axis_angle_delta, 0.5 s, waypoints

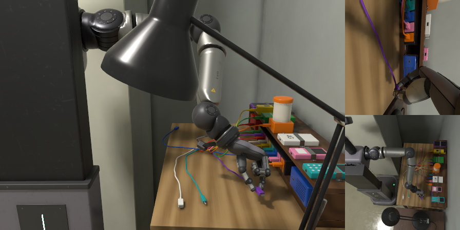R -214 -541 48, -57 -12 -81, 21 -98 0, 2, tips 12 28 104, 14 49 106, 5 37 59, -8 34 53. Base. Camera -808 -350 392, 96 1 -28, 0 -100 -1

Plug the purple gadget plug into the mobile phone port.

position: 9.6 -1.0 6.0; rotation: -0.02 -0.01 1.00 13.6; gripper: 0.0; thumb: 0.1 0.8 -0.2; index: 0.0 -0.6 -0.2; middle: 0.1 0.0 -0.4; ring: 0.0 0.0 -0.2
base: 0.0 0.0 0.0
